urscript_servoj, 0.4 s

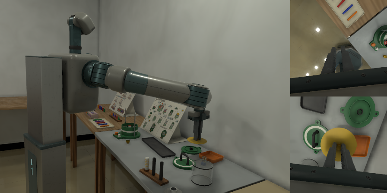R joints 74 60 -83 94 -99 83 -41, 601 -438 897, 1 -1 -100, 97 -26 1, 15. L joints 107 84 -94 132 100 -98 -90, 393 435 1077, 0 0 -100, 67 -74 0, 16. Torso joints 748. Base. Camera -546 -1138 1348, 70 70 -16, 71 -70 4
servoj([1.2886, 1.0554, -1.4476, 1.6477, -1.7301, 1.4546, -0.7187]) # right
rq_move(226) # right
servoj([1.8596, 1.4652, -1.6376, 2.2989, 1.7412, -1.7163, -1.5630]) # left
rq_move(223) # left
set_torso([0.748])
set_base([0.000, 0.000, 0.0000])

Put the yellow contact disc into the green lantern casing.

servoj([1.3340, 0.9151, -1.4345, 1.7925, -1.7277, 1.5484, -0.4438]) # right
rq_move(255) # right
servoj([1.8597, 1.4662, -1.6374, 2.2994, 1.7412, -1.7160, -1.5635]) # left
set_base([0.000, 0.000, -0.0001])
